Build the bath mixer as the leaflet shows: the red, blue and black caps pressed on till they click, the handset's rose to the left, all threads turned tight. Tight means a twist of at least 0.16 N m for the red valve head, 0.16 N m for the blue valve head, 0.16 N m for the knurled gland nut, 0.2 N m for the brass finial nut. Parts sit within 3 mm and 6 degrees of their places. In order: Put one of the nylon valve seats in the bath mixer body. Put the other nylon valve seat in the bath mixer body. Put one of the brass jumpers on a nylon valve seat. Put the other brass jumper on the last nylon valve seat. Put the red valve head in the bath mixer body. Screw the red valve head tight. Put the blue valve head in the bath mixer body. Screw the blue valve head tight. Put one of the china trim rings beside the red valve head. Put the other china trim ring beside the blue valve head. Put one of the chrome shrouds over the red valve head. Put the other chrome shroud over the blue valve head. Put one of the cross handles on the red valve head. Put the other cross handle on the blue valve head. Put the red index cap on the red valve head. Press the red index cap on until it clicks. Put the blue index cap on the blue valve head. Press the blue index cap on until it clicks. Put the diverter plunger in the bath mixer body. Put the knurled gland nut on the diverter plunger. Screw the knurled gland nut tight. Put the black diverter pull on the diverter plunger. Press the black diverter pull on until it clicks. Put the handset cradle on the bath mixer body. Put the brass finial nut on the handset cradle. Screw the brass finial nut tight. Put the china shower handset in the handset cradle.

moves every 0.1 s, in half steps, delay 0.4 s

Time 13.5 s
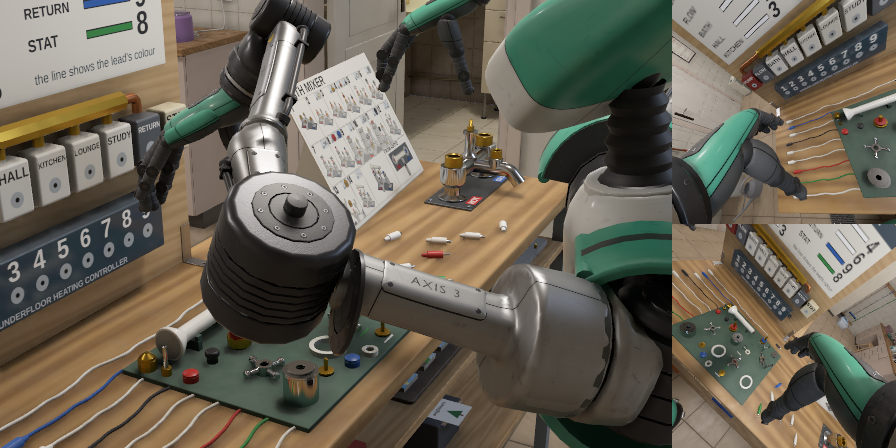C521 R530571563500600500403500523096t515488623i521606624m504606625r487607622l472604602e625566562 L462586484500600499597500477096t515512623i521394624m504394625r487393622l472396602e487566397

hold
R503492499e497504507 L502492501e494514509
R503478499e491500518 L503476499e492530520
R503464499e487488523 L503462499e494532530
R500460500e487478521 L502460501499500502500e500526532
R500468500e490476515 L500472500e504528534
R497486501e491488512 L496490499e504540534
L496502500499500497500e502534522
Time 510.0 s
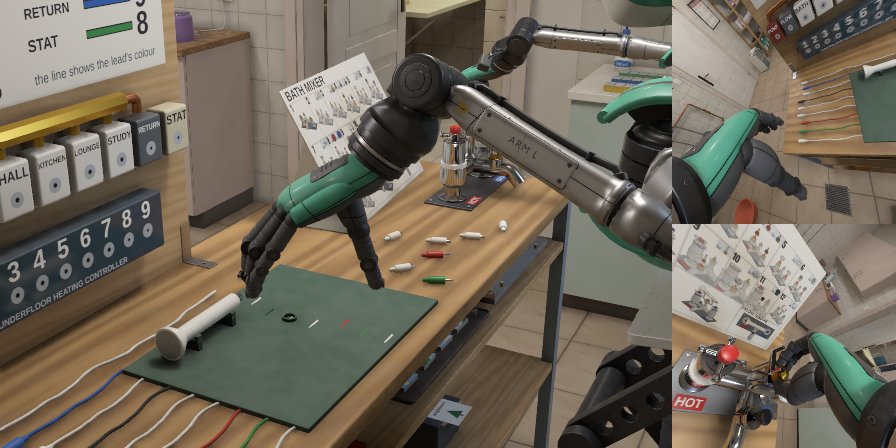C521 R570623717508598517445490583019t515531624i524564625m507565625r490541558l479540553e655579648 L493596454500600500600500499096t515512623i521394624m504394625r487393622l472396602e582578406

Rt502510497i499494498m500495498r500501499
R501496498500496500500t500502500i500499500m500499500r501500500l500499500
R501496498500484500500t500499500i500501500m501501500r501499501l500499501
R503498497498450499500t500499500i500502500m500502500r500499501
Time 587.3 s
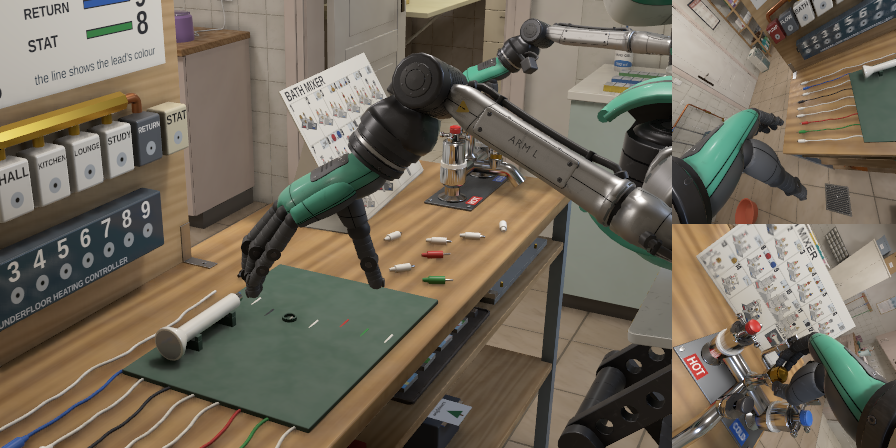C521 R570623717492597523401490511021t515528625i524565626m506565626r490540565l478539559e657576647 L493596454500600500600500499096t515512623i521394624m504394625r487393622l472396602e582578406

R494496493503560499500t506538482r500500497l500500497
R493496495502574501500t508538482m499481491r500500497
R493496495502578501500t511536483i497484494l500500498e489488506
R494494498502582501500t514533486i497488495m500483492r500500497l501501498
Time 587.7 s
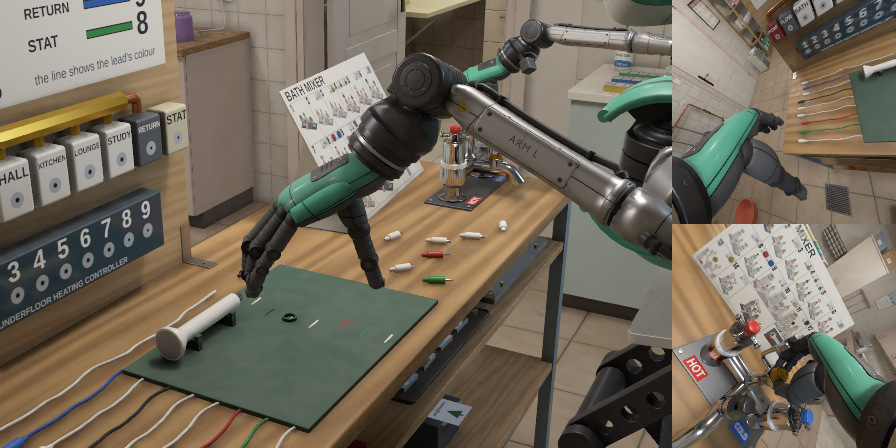C521 R570624717494597523402490517017t513531624i524563625m506564625r490540563l479539558e659576647 L493596454500600500600500499096t515512623i521394624m504394625r487393622l472396602e582578406

R494492500504586501500t516529488i497490496m501485493l501501498
R496492499504570500500t517527490i497492497m501486494r499501497l500501498
R500492500504536500500t513524491i498494498m499485494l500500498
Rm498481492l500501498
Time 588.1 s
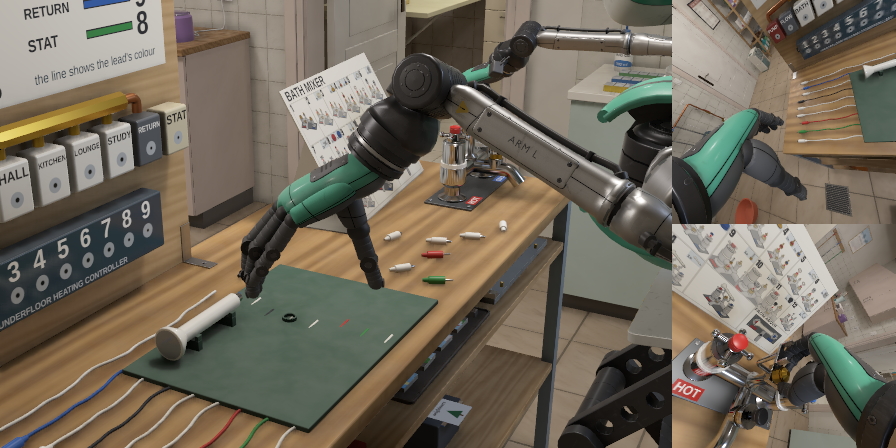C521 R569624716509597522429491570015t506531623i525559624m505564625r491540560l479540554e656574648 L493596454500600500600500499096t515512623i521394624m504394625r487393622l472396602e582578406

Rt505520492m498480491r500501499
Rt500520492i498491496m499477488l500501499
R503496503499502497500t499510497i499495499m500488496
R504498501499500497500t499500500i500501500m500500501r500499500l500499501
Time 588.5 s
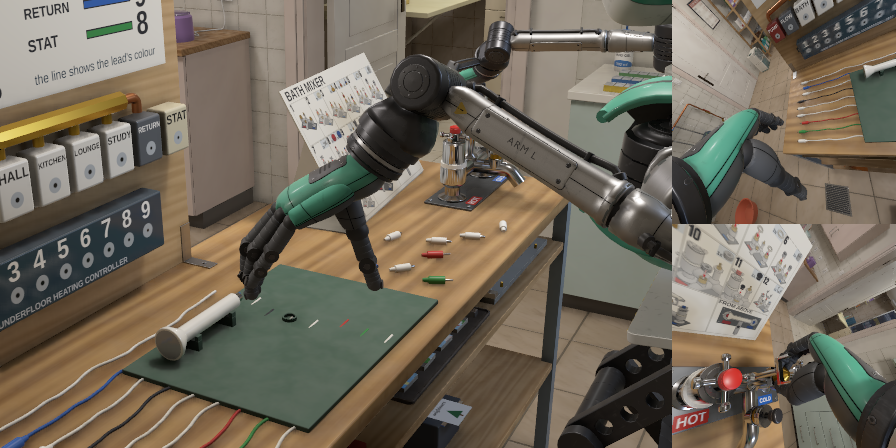C521 R569623716515597520454489588012t519536623i524559624m507568627r490541557l479541552e651574649 L492596453500600500600500499096t515512623i521394624m504394625r487393622l472396602e582578406

R504498501500478496500t500499500m500501500l500499501
R506500502500446496500t500499500i500502500m500502500
R508502501499424497500t499498500i500502500m500502499
R509502499498420499500t498498500i500503500m500503500
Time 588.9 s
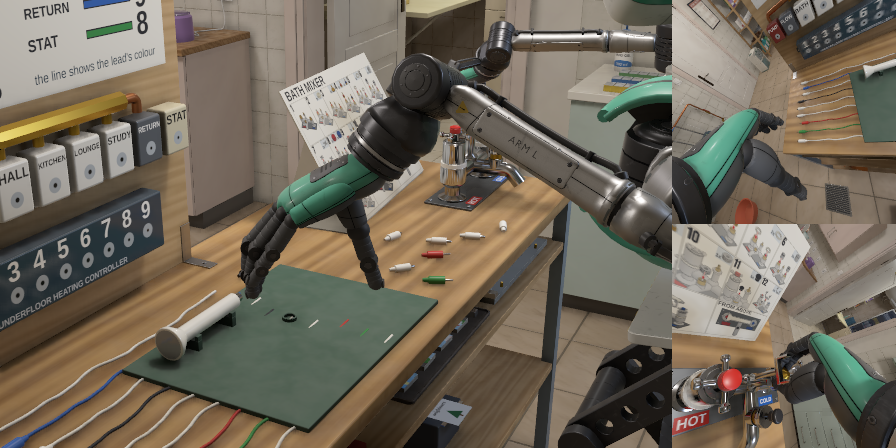C521 R569623716514597520453489587013t520536622i524560624m506568627r490541556l478541551e651574649 L492596453500600500600500499096t515512623i521394624m504394625r487393622l472396602e582578406

R508502501500422500500t498497500i500503500
R506502502499424502500t498498500
R503500503499428502500
R499496502499450502500
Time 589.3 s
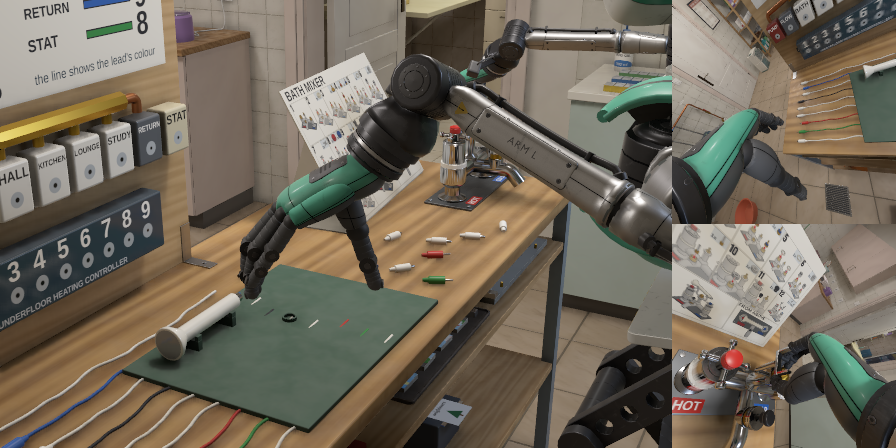C521 R570623716506597524418491556019t521533623i524564625m506571627r490541557l478541552e659575647 L493596453500600500600500499096t515512623i521394624m504394625r487393622l472396602e582578406

Rt500501500
R495498496502494501500
Rt500502499i500499499
Rt500503499
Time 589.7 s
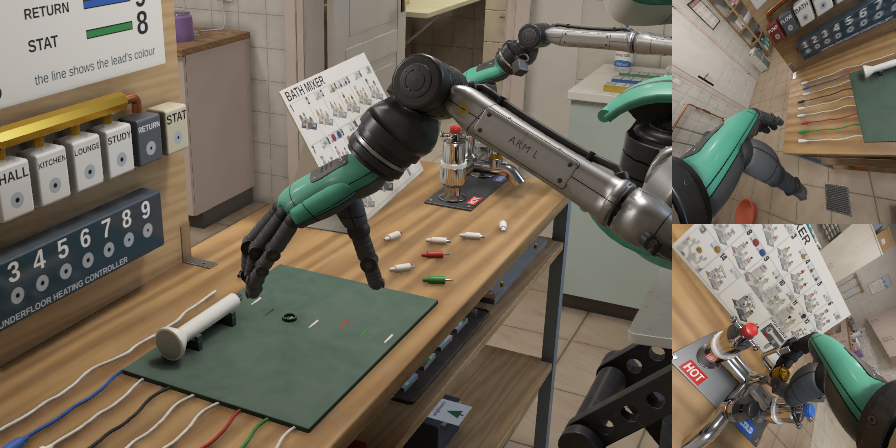C521 R570624717493597523401490512024t520530623i524566625m506572627r490541557l478541552e657576647 L493596454500600500600500498096t515512623i521394624m504394625r487393622l472396602e582578406

Rt495496501i500503500m500495498r500499507l501498506
R496496494t495495501i500504501m500491498r500500509l501498508
R496496494502500501500t496495501
Rt499498501m500499500
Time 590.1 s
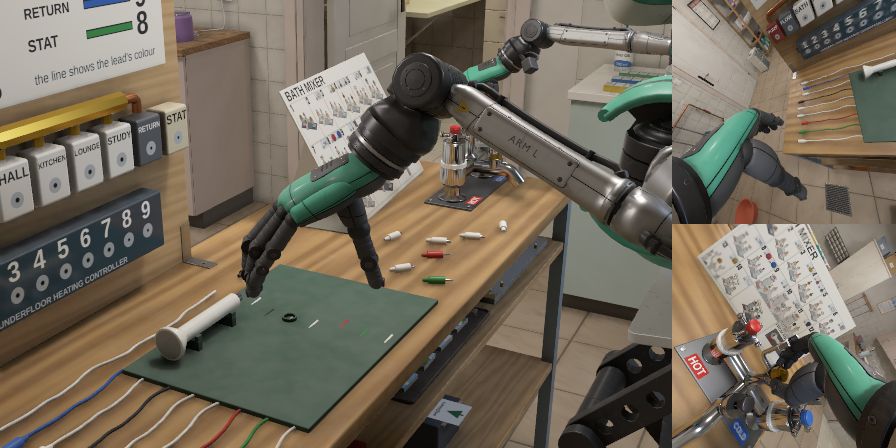C521 R570624717493597523401490510024t520530623i523565624m506572627r490541557l478541552e657576648 L493596454500600500600500499096t515512623i521394624m504394625r487393622l472396602e582578406

R494498493504502500500t500512497i500496499m500495497l500501499
R494498493504504500500t502527491i499489497m499488494r500500497l501500497
R494498493503508499500t504537483i499483494m499482491l501500497
R494498493501528498500t504533485m499482492r500500497l501500497
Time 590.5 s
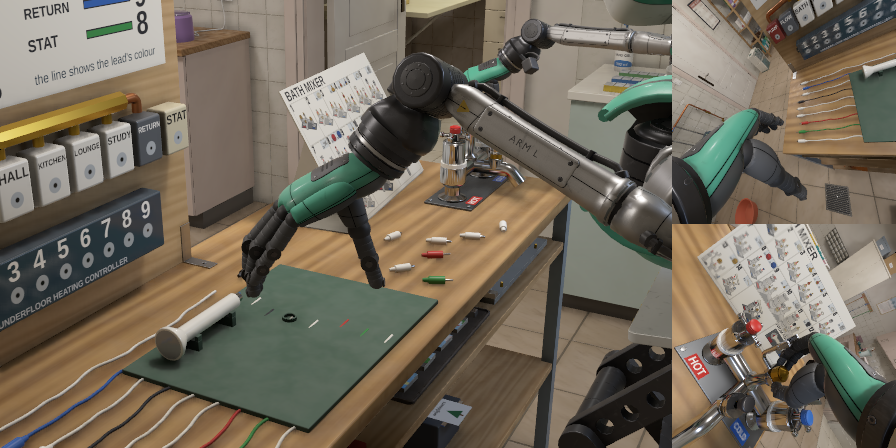C521 R570624717492597523401489510027t515525624i523568625m506566626r490541565l479539560e657576647 L493596454500600500600500499096t515512623i521394624m504394625r487393622l472396602e582578406

R492498493503554499500t505534485i498485495m500481492r500500497
R491496494503568499500l500500498
R491496496502574501500t509534484r500500497l500500498e491490505
R492496499504580501500t513534484i497488496m498480491l500501498e474486507
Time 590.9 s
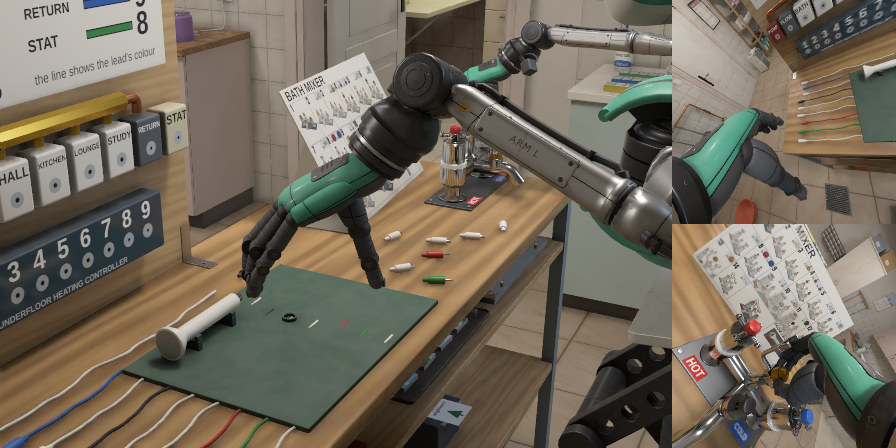C521 R570624717495597524403490521017t513532623i524563624m505565624r490540563l479539556e659576647 L493596454500600500600500499096t515512623i521394624m504394625r487393622l472396602e582578406

R494494500504584501500r500501497l500501498e458488509
R493492497504576501500t518534485l500501498
R493492495504546501500
Rt519530486i497485495m502485493r499501499l500501499
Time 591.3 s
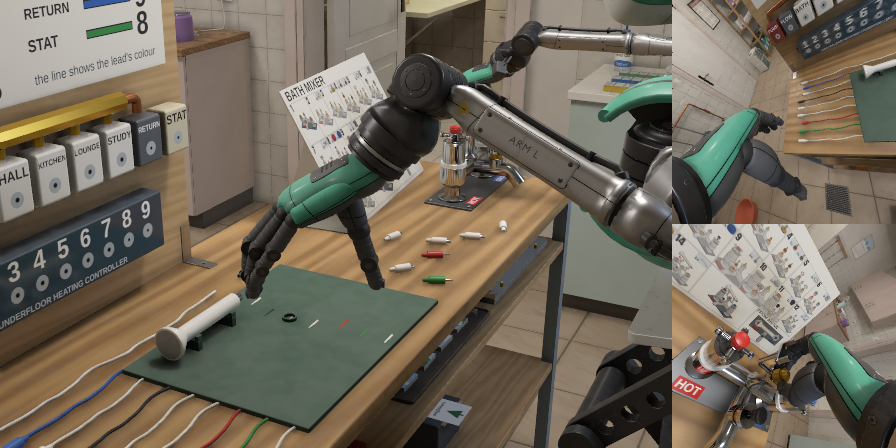C521 R570624716508597523427490567016t506532622i524561624m507565625r490540559l479540554e657575647 L493596453500600500600500499096t515512623i521394624m504394625r487393622l472396602e582578406

R495492496502504501500t520529487i497486495m502485493r499501499
Rt514527488i497486495l500501499
Rt508518494i497490497m500489495
R493494497502498501500t500505499i499498499m499497499l500499500
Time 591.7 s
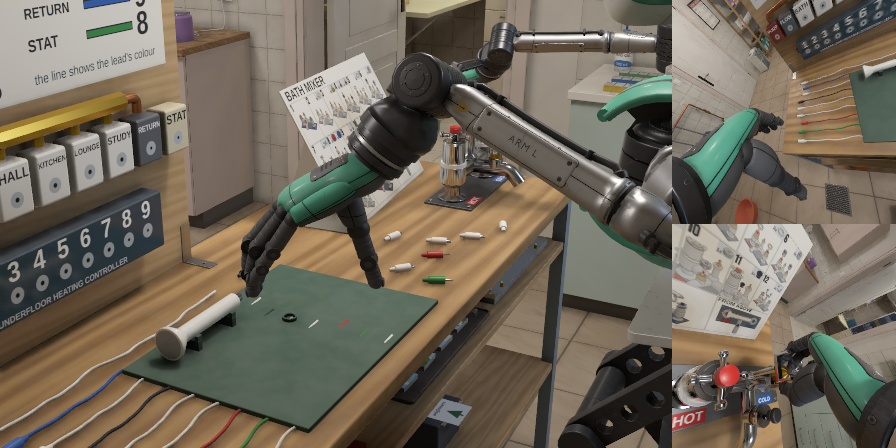C521 R570624716515597520454489588015t508533623i524563624m504563625r490541557l479541552e651574649 L493596454500600500600500498096t515512623i521394624m504394625r487393622l472396602e582578406

R495492496502486501500t498500500i500501500m499500500l500499501
R498494495500454500500t499499500i500502500m500501500
R500496496498426499500t500499499i500502500m500501499
R503500497498420499500t500499499i500503500m500501499
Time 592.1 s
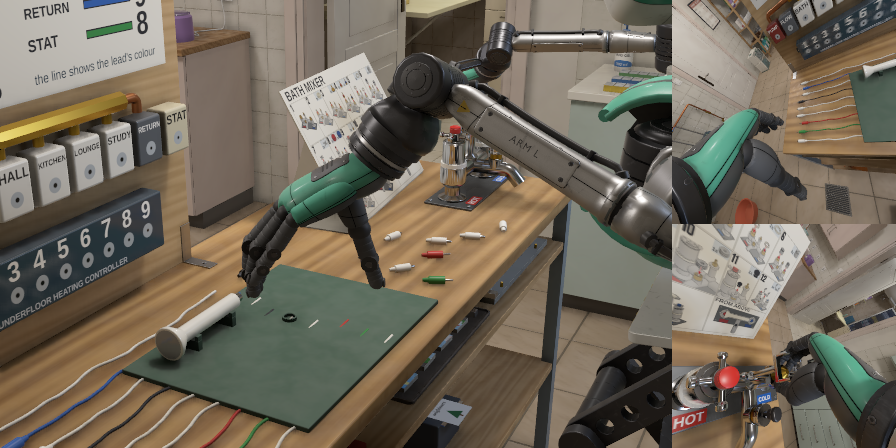C521 R570624716515597520454489588017t513532623i525564625m505565626r490542556l478541551e651574649 L493596454500600500600500499096t515512623i521394624m504394625r487393622l472396602e582578406

R506500500500422500500t500498499i500503500m500503499
R506500502500424500500t500498500i500501500
R505500504499428502500t500498500i500499500m500501500
R501500503499444502500
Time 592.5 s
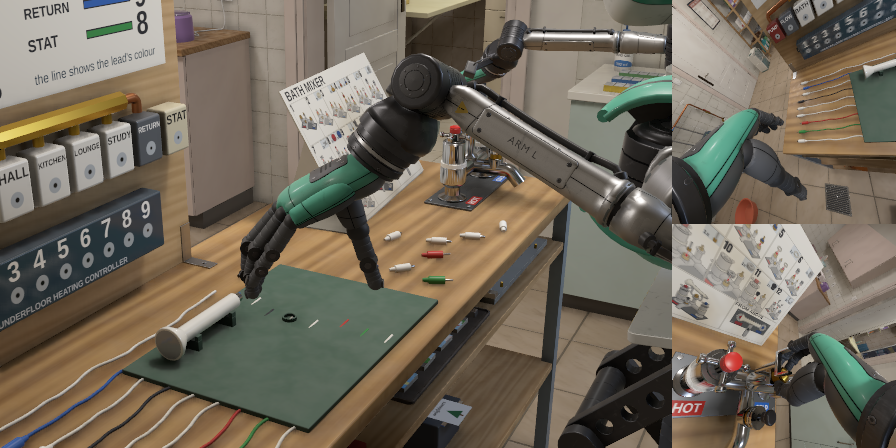C521 R569623715508597524424490565022t512530623i525566625m504567626r490542557l478541552e658575647 L493596453500600500600500499096t515512623i521394624m504394625r487393622l472396602e582578406

R501500498499470502500
R499498493t500501500
hold
hold
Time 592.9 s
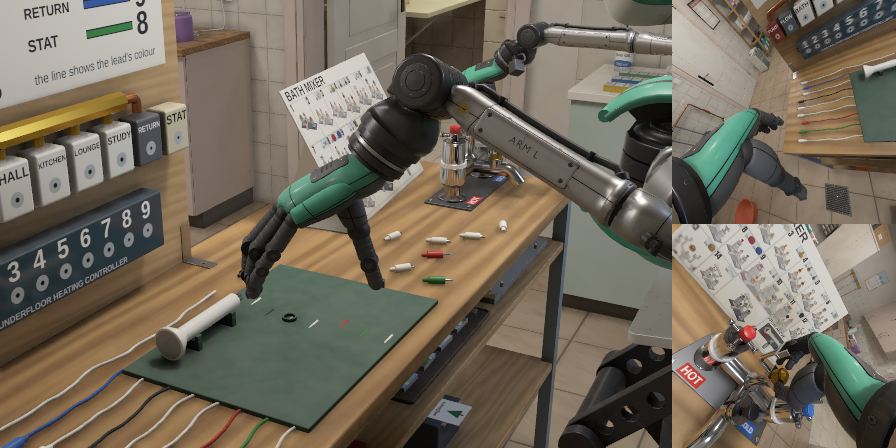C521 R570623717495597525402490518027t512527623i524568625m504570625r490542557l478541552e658576647 L493596454500600500600500499096t515512623i521394624m504394625r487393622l472396602e582578406

R497498492503500499500t503501502i500497501m502495500r500498510l501498508
Rt503506502
Rt502502501i500496500m502495500
R497500492501500498500t501499500i500500499
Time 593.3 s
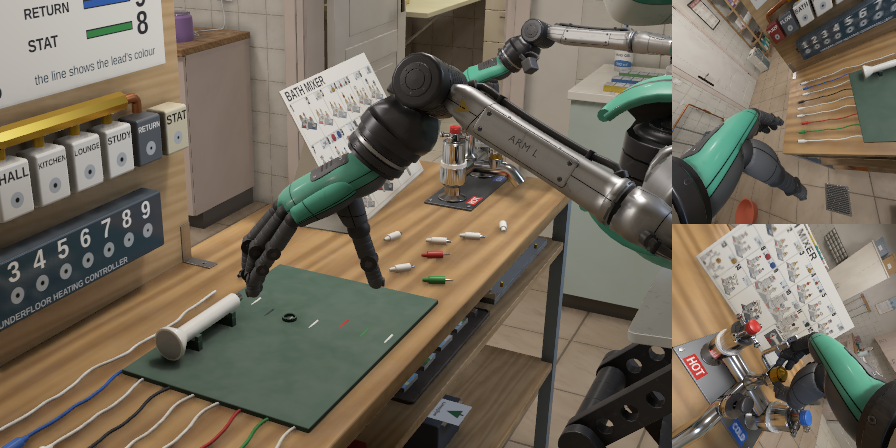C521 R570623717492597524401489510025t512528623i524566625m504570625r490542557l478541552e657576647 L493596454500600500600500499096t515512623i521394624m504394625r487393622l472396602e582578406

R496502494501504498500t502515495i499492498m500492497r500500499l501501499
R494502493503510499500t503529489i498486496m499486494r500500497l501500497
R495502491501532496500t505538482i497480492m499481490l501500497
R494502493501558496500r500500497l501500497
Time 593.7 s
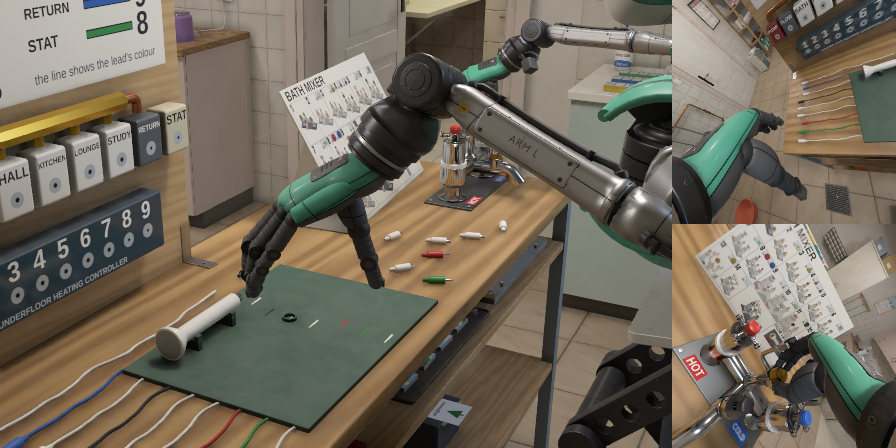C521 R570623717492597524401489511021t514528625i524563626m507566626r490540566l478539560e658576647 L493596454500600500600500499096t515512623i521394624m504394625r487393622l472396602e582578406

R493500495503572499500t507535484i497483493r500500497e504490501
R493498495502576501500t510534485i497487495m498482492r500500497l500500498
R494496498502580501500t513531487i497490496m497482493r500500497l500500498
R496496500504586501500t516529489i498492497m498485494r500501497l500500498
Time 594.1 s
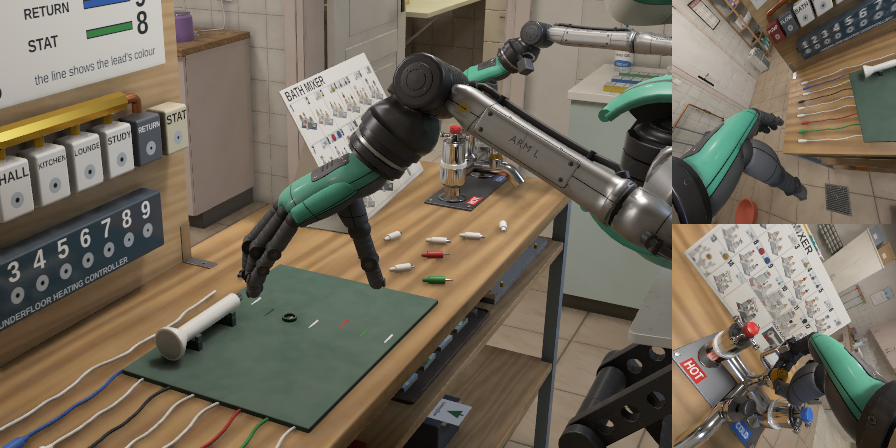C521 R570623716497597524404490527016t512531624i524560625m507565625r490540564l479539557e659576647 L493596454500600500600500499096t515512623i521394624m504394625r487393622l472396602e582578406

R497494501504574500500t519526490i498494498m498486494r500501497l500501498
R500496504504540500500t509521492i499496499m499484493l500501498
R507498505503514499500t500512496i499496499m498478490r500501498
Rt501515495i498494498m498475489l500501499
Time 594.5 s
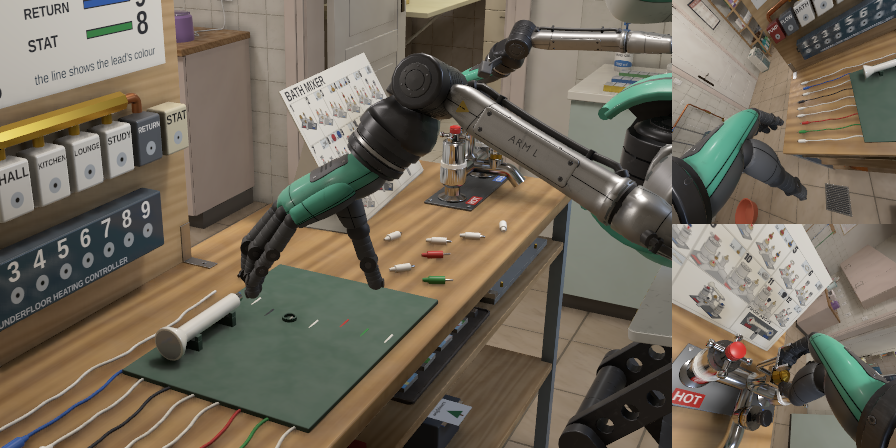C521 R568623715512597521440490579013t512534623i523556623m507567626r490540559l479539554e654574648 L493596453500600500600500499096t515512623i521394624m504394625r487393622l472396602e582577406

Rt500515494r500501499
Rt500509497i499497499m501486495
R509502506500504496500t500501499i500501500m503499500r500500501l500499500
R509502506498486495500t501500500i501502500m502502501
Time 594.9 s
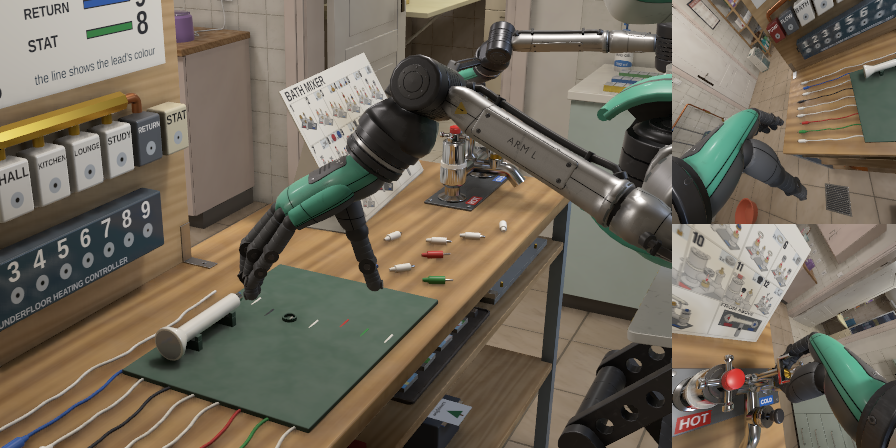C521 R568623715513597520453488587006t518540621i523553623m506568626r490541557l478540552e651574649 L493596453500600500600500499096t515512623i521394624m504394625r487393622l472396602e582577406

R511504504499452493500t500499499i500503500m501503500
R511504504499428493500t499498500i500503500m501503500
R511504504499424497500t498497500i500504500m501503500
R511502504498424499500t496492502i500510502m500503500r500500502l501500503
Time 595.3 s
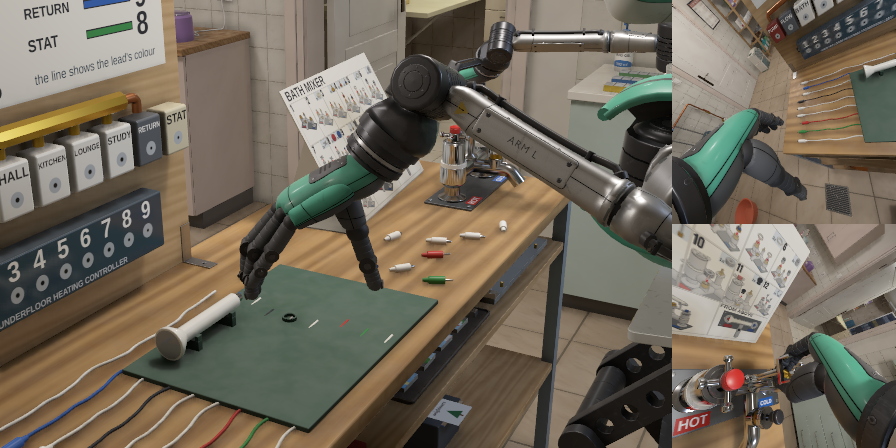C521 R568623715513597521450487586007t519539622i523553623m505568626r490541557l478540551e653574648 L492596453500600500600500499096t515512623i521394624m504394625r487393622l472396602e582577406

R509502506500426500500t494488502i500513502m500500499r500499504
R506502507500428500500t493488502i500510502m500497499
R501500503500448500500t495490502i500506501l500499504
Rt498497501r500500502l500499504
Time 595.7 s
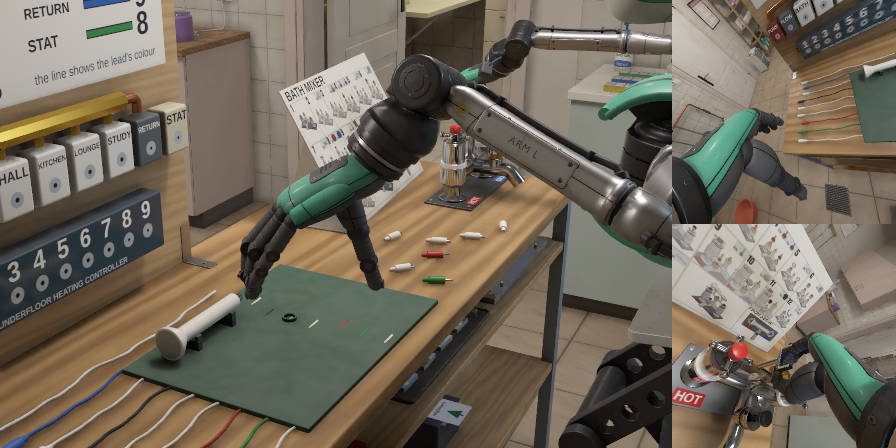C521 R569623715502597525411491545016t520534622i523560623m506572626r490541558l478540552e660576647 L493596453500600500600500499096t515512623i521394624m504394625r487393622l472396602e582577406

R497496492502494501500t501501500i501502500m500499500r500500502l500500504
Rt502503500r500500502
Rt501503500m500499500r500500503
Rt501505500i501494500m500495500
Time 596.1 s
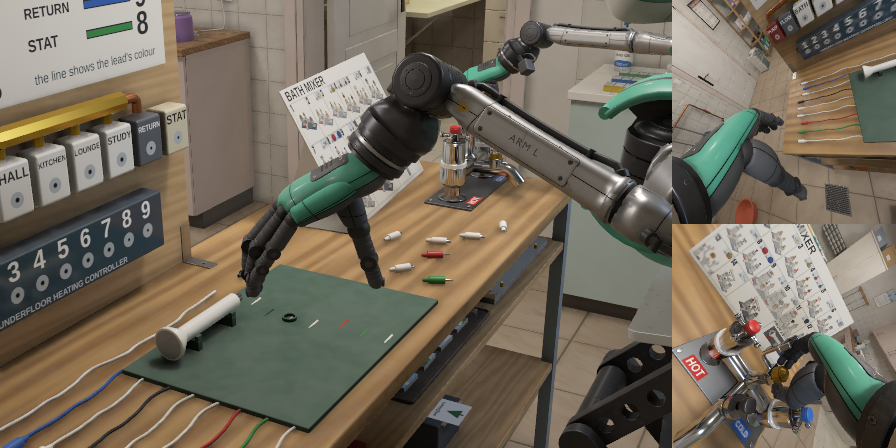C521 R570624717493597524401490511033t513522625i523570625m506569625r490540562l478539556e658576647 L493596454500600500600500498096t515512623i521394624m504394625r487393622l472396602e582577406

Rt500505500i501490500
R495498491501498498500t500505500i501495500m500495500
R495500491501500498500t500502500i501500500m500501500
R495500491503502499500t501511497i500496499m500494498r500500499
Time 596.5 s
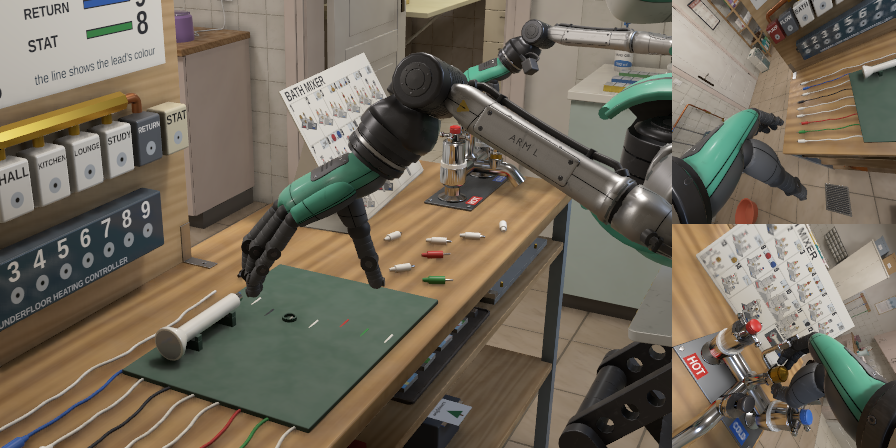C521 R570623717492597524401489511029t515525625i523570625m506568625r490540565l478539559e658576647 L493596454500600500600500499096t515512623i521394624m504394625r487393622l472396602e582577406

R495500491503504499500t503526490i499488496m499487494r500500497l501500498
R495500491501524496500t505537482i497481492m499480490
R493500491501552496500t505537482r500500497l501500497
R490498492503570499500t507536483i497482493m499478490r500500497
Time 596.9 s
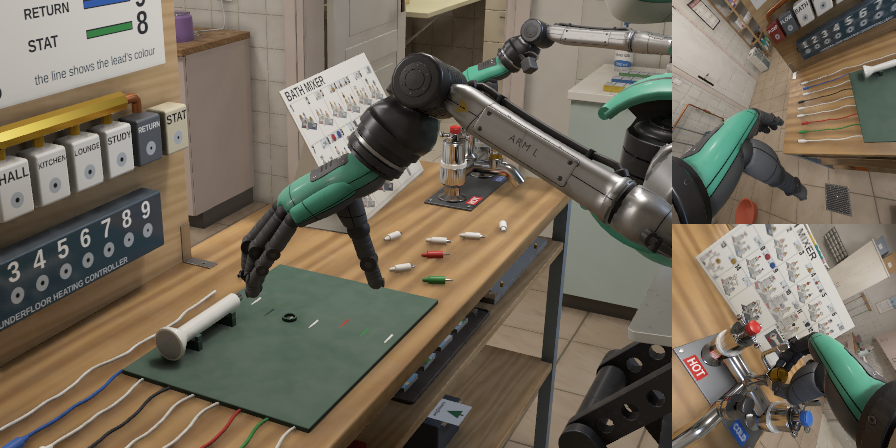C521 R570623717492597523401489512020t515529625i523563626m506566626r490540566l478539559e658576647 L493596454500600500600500499096t515512623i521394624m504394625r487393622l472396602e582577406

R491498494504578500500i498484494r500500497l501500498
R493496497504580500500t514534484i498487495m501480491r500500497l500500498
R494494500504584501500t516532486i498490496m503482491l500500498
R496494500504578501500t519529489i498492497m502484493r500501497l500500498
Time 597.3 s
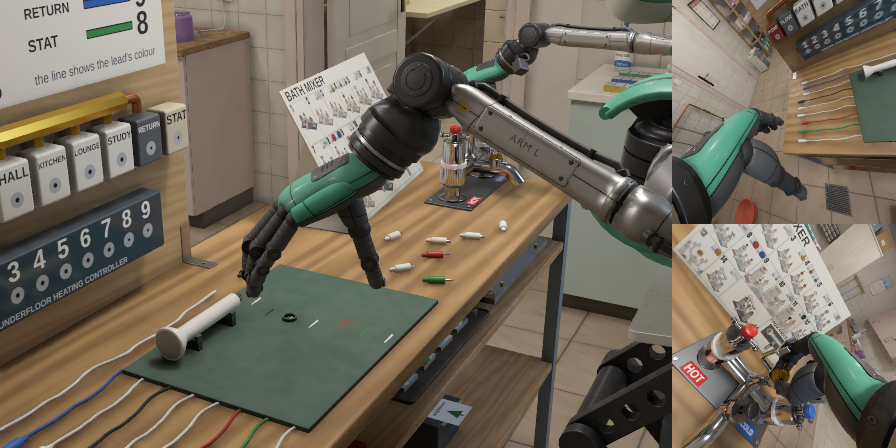C521 R570624716500597524407491536016t509531624i523560624m506565625r490540562l479540556e659576647 L493596454500600500600500499096t515512623i521394624m504394625r487393622l472396602e582577406

R499494502504548500500t512524491i499495498m500483493l500501498
Rt500512496i499496499m499480491l500501498
Rt499511496i498495498m499477489r499501499
Rm499476489l500501499
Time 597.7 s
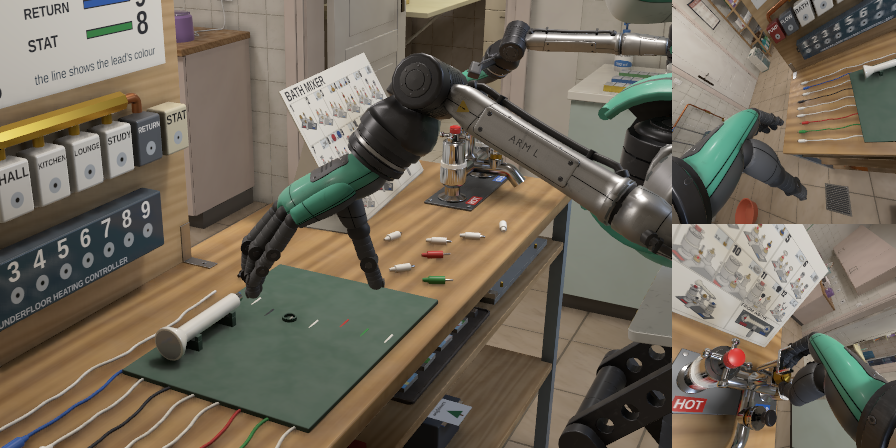C521 R569624715513597521443490581013t513534623i523556623m506567626r490540559l479540554e652575649 L493596453500600500600500499096t515512623i521394624m504394625r487393622l472396602e582577406

Rt499508497i499497499m499484494
R506496502500502496500t500502499i500499500m499497499r501500500l500500501
R506498502500490496500t501500500i500501500m499501500l500499501
R507498503500458496500t500499500i500502500m500501500
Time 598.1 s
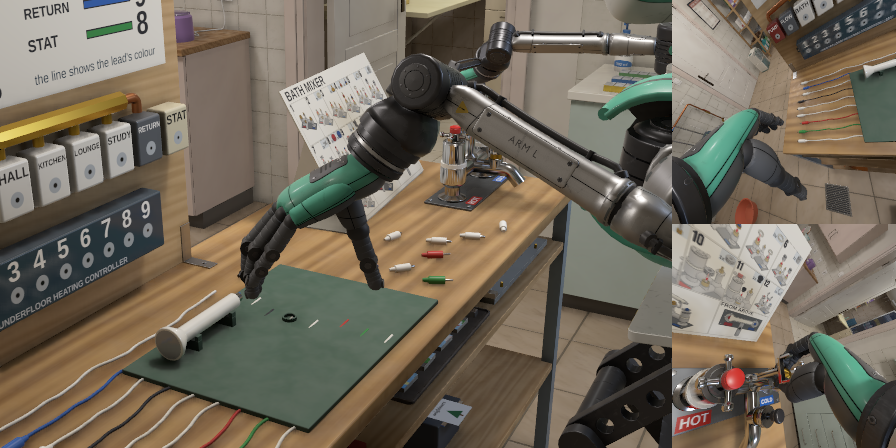C521 R568624715513597520452489587007t519540622i523555623m507568626r490542557l478541552e651575649 L493596453500600500600500499096t515512623i521394624m504394625r487393622l472396602e582577406

R508500501500430496500t499498500i500503500m500502500
R510500502501420498500t499497500i500503500m500503500
R507500503500422500500t497492501i500507500m500503499r499499502l501500501
R507500505500426500500t495489502i500509501m500500499r499499504l501499504
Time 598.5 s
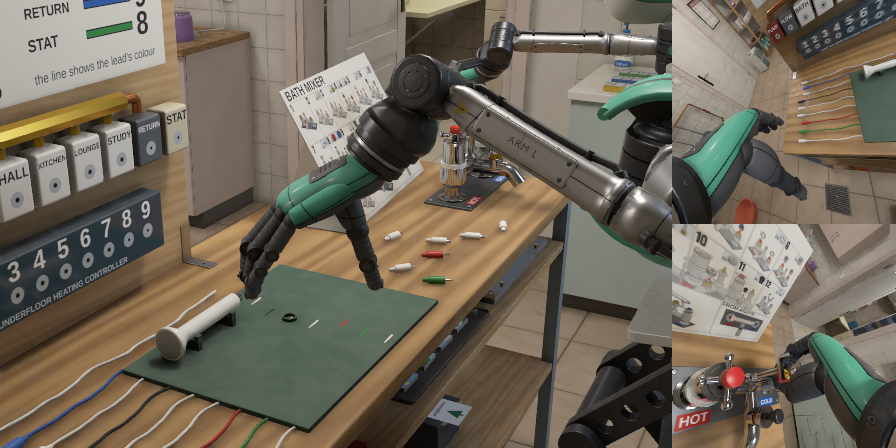C521 R568623715512597521440490579009t521539622i523557623m506569627r491542557l478540552e654576648 L492596453500600500600500499096t515512623i521394624m504394625r487393622l472396602e582577406

R505500504500426500500t493488503m500497499l500499503
R501498503499442502500t496493502i500505502r500500506
R497498497501470503500t499498501l500500502
Ri501502501r500500504
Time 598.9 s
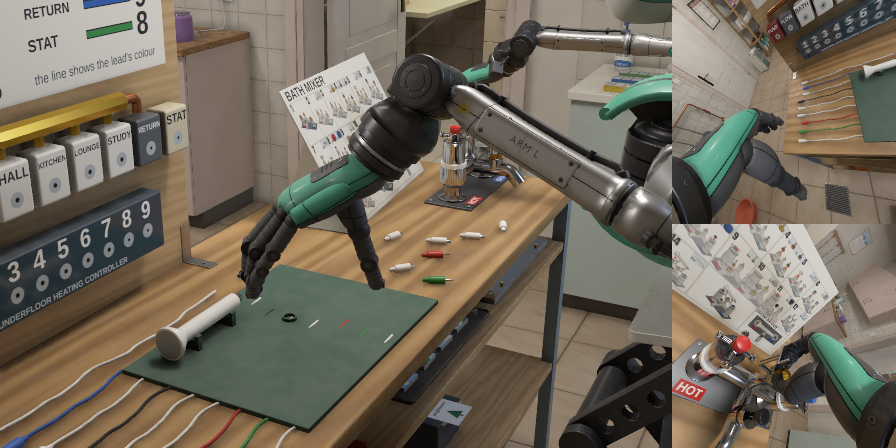C521 R570624715501597525409491541020t519533622i523562624m506572626r490541558l478540553e660576647 L493596453500600500600500499096t515512623i521394624m504394625r487393622l472396602e582577406

hold
Ri502501500l500500502
Rt500506500i501494500m500494500l501500502
hold
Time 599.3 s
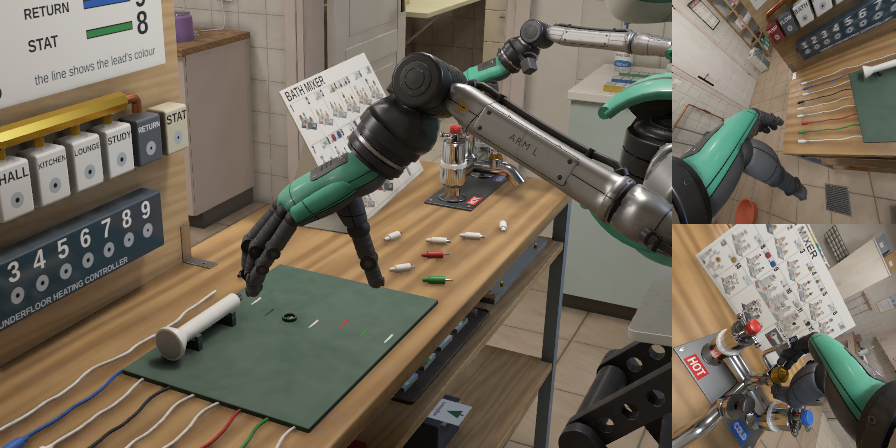C521 R570624717492597524401490510030t515524625i523569626m506569626r490540565l478539557e657577647 L493596454500600500600500498096t515512623i521394624m504394625r487393622l472396602e582577406

Rt500506500i501494500m500494500
R495498491503500499500t501507498i500497499m500496498
R495498491503502499500t502522492i499491496m499489495r500500498l500500498
R495500491503504499500t504534485i498485494m499483492r500500497
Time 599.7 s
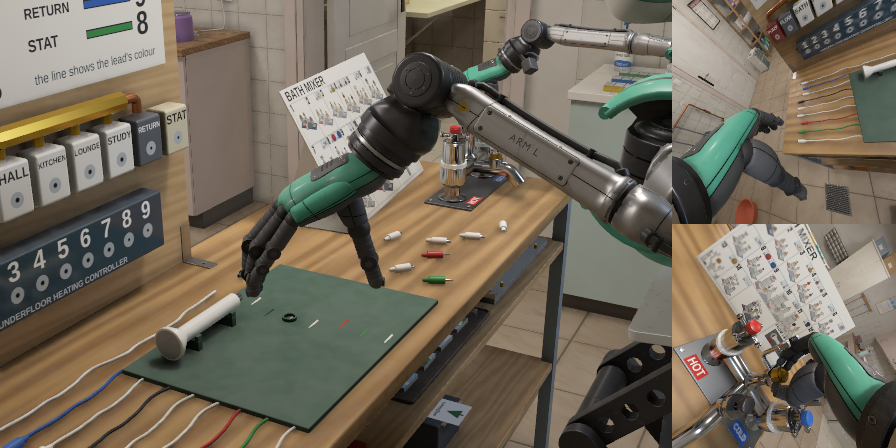C521 R570623717492597523401490510021t515528625i523564626m506565626r490540566l479539559e657577647 L493596454500600500600500499096t515512623i521394624m504394625r487393622l472396602e582577406

R493500491503520497500t504533485i498484494m499482491r500500497l500500497
R493498491503548497500t505534485i498484494m499481491r500500497
R490498492503568497500t506532485r500500497l501501498e509490499
R490498494503576499500t509531486i497487495r500500497l501501498
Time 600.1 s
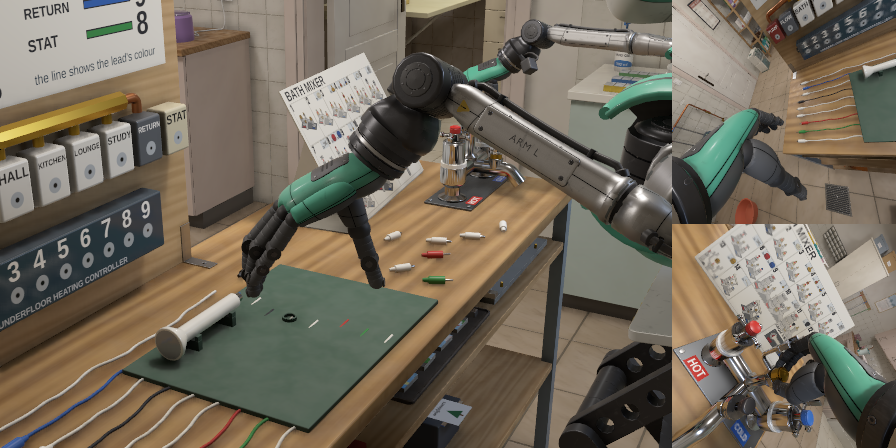C521 R570624716493597523402489514017t514531624i523561625m506565626r490540564l479539557e658577647 L493596454500600500600500499096t515512623i521394624m504394625r487393622l472396602e582577406

R489496496504578500500t511528488i497490496m501482491r500500497l500501498
R493494497504582500500t514526490i498493497m501483492l500500498
R494494500504580501500t517525491i498495498m500485494r500501497l500500498
R497494503504552501500t508520493m499481492l500501498
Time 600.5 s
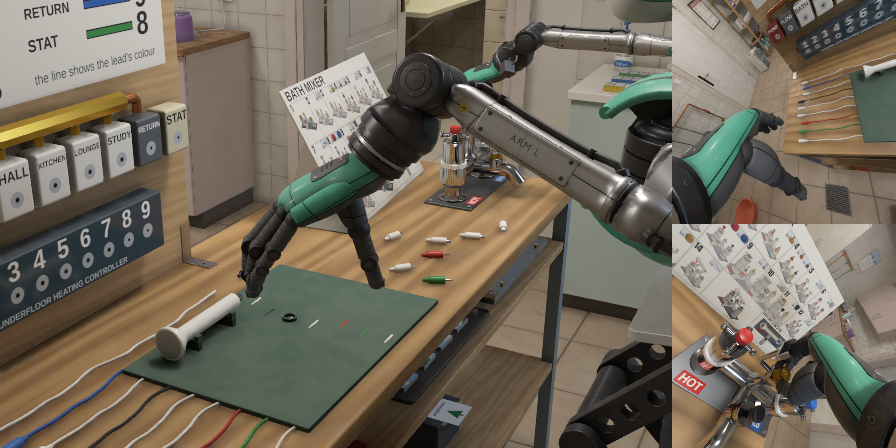C521 R570624716504597524416491553015t507532623i524558624m505565626r490540561l479540555e659576647 L493596453500600500600500499096t515512623i521394624m504394625r487393622l472396602e583577406

R504496501503522499500t499513495i499494498m498476489
Rt499516494i499492498m498474488r499501499l500501499
Rm498473487
Rt499512495i499495498m499479491
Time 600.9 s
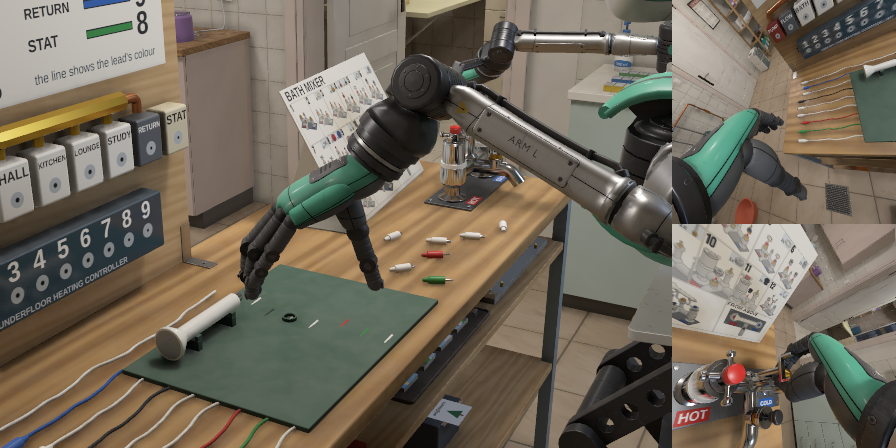C521 R568624715513597520453489587006t519541621i523556623m507568627r490541557l478541552e651575649 L492596453500600500600500499096t515512623i521394624m504394625r487393622l472396602e583577406

R504496501t499505498i499499499m496492497r501500500
Rt499500500i499501500m495501501
Rt500499500i500502500m498501500
R503498503500504496500t500499500i500503500m499501500
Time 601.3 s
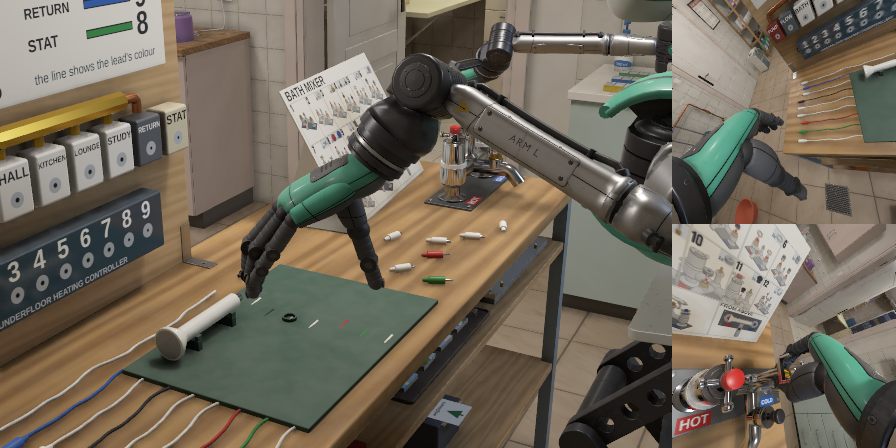C521 R568624715513597521453488587006t520540621i523555624m511567626r490542556l478542551e651575649 L493596453500600500600500499096t515512623i521394624m504394625r487393622l472396602e583577406

R503498503t501498500i500503500m499501499
Rt500493501i500508501m500504499r500499502l500499501
Rt498488502i500510501m500503498r500498503l500498503
Rt497486502i499511501m501501499r499499506l500498506
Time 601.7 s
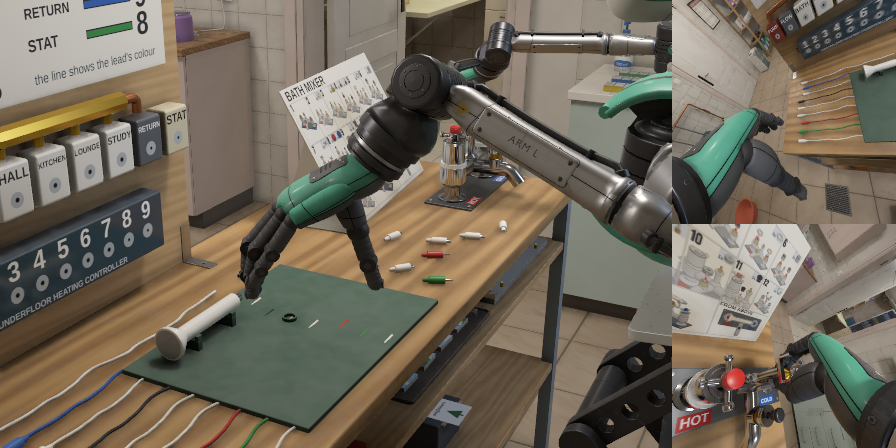C521 R568623715514597520454489588011t518538622i524557623m506571627r491542556l478542551e651575649 L493596453500600500600500499096t515512623i521394624m504394625r487393622l472396602e583577406

Rt497492502i500507501m501497500
R500498500500498500500t498497501i500502501m500497500r500499503l500500502
R500496500500490500500i500499500r500500502l501500502
R500492500500480500500r500500502
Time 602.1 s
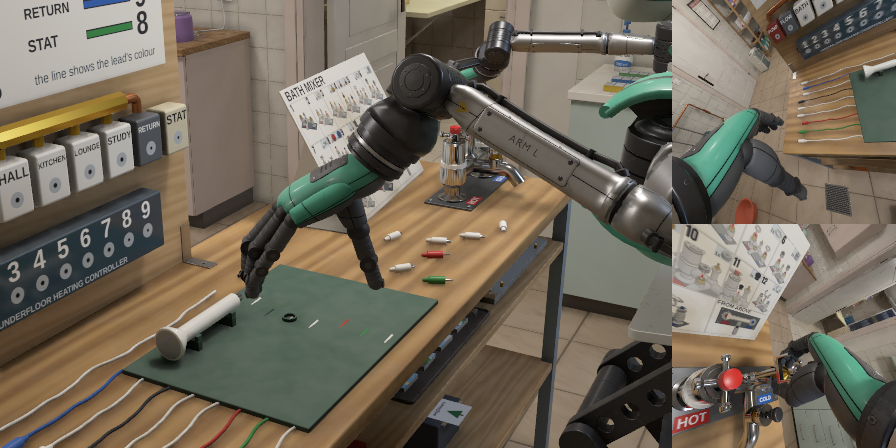C521 R569623715516597520455489588033t517524624i523571625m506574626r490540561l478540556e650575649 L493596454500600500600500498096t515512623i521394624m504394625r487393622l472396602e582577406

R501490498500472500500i500499500
R503488499500470500500m500499500r500500502l500500501
R503486499500468500500l500500501
R500484500500466500500
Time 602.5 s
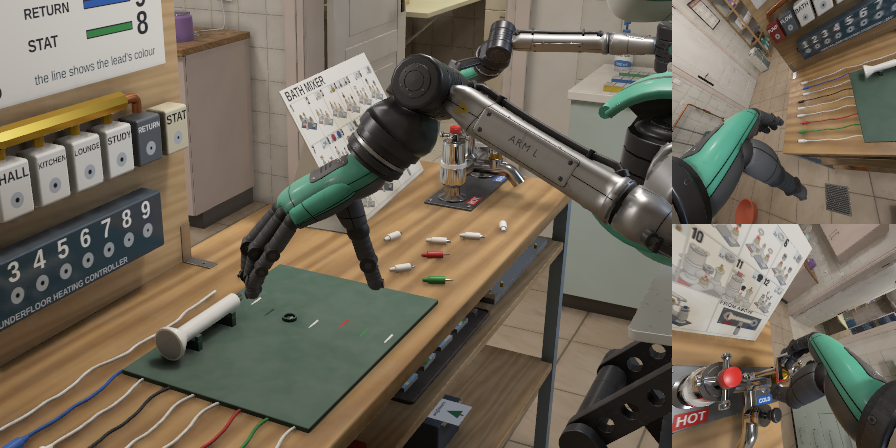C521 R569623715514597521448489585033t515523625i523571625m506571626r490540564l479539558e652575648 L493596453500600500600500499096t515512623i521394624m504394625r487393622l472396602e583577406

R500476500498464499500
R502464501498464499500
R503442499500476500500
R501426498
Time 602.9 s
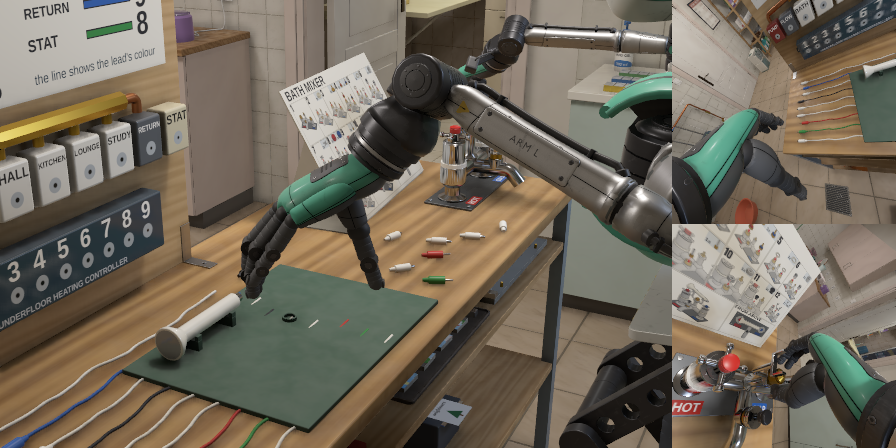C521 R569619715509597524427490567032t515523625i523570626m506570626r490540566l479539559e657575648 L493596453500600500600500499096t515512623i521394624m504394625r487393622l472396602e583577406

R499434497
R498452499
R499474502e496488500 Le502500501
hold
